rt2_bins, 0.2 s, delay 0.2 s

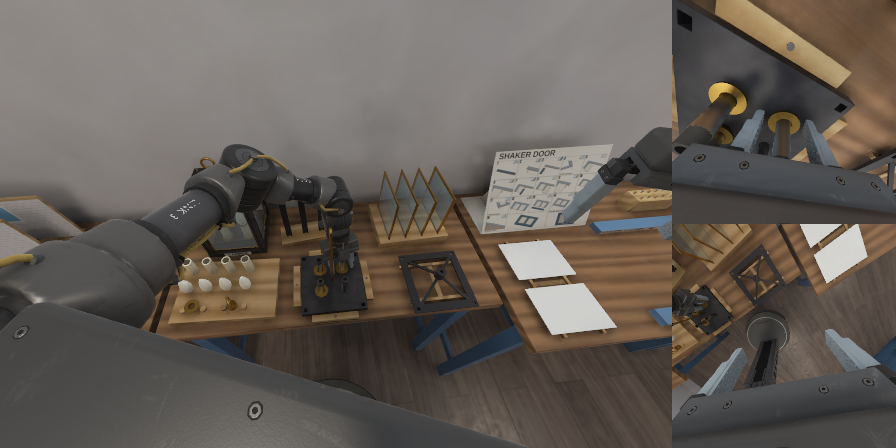R 428 -309 506, 0 0 -100, 0 -100 0, 110. L 512 98 38, -20 -14 -97, 59 -81 0, 54. Base. Head 14 52. Camera 123 18 773, 60 15 -79, 25 -97 0

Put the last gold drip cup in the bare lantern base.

0 128 128 128 128 128 128 0 129 137 164 128 128 137 129 128 128 128 128 128
